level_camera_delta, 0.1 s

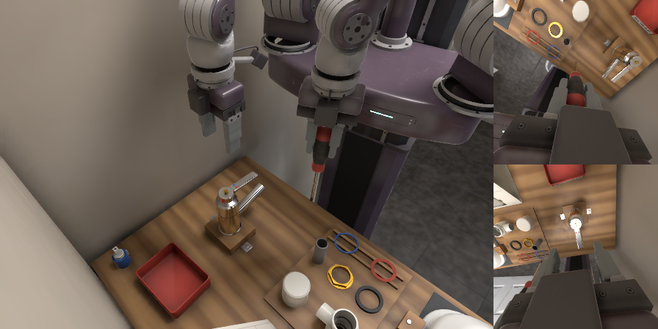R -61 394 463, 0 100 -1, -69 0 72, 59. L 124 391 427, 0 100 0, -94 0 34, 29. Base. Camera 725, -2 71 70, 100 3 0

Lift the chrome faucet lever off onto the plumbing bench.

R499518500500500500500 L500518500500500500471 B500500500
